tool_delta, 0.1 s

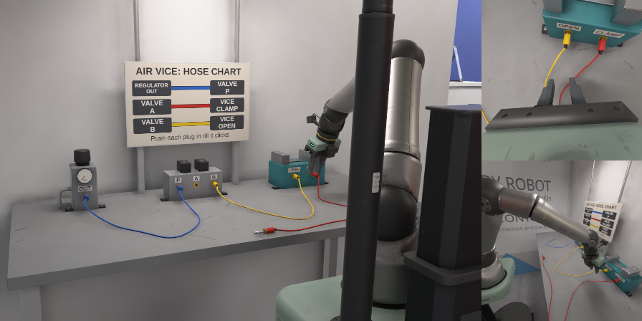R 245 348 1524, -22 92 31, 79 -3 62, 28. Base. Camera 438, 0 20 98, 100 -2 0

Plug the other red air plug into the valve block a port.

R472448485510496477500 B500500500
